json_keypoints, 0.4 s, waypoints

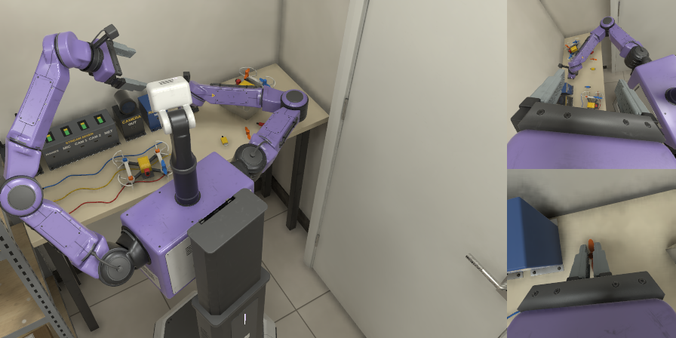R 538 -372 39, 59 -16 -79, -26 -97 0, 13. L 306 -63 512, -6 -78 -63, -86 36 -37, 94. Base. Camera -637 470 1318, 46 -48 -75, -71 -71 2
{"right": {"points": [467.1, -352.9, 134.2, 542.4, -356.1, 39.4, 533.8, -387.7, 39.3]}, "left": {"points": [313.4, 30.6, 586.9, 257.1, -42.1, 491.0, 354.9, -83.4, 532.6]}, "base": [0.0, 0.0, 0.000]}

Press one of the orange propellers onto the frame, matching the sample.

{"right": {"points": [370.8, -219.9, 184.1, 440.9, -244.2, 89.3, 432.0, -262.1, 89.4]}, "left": {"points": [313.0, 30.9, 587.0, 256.8, -41.8, 491.0, 354.6, -83.1, 532.7]}}
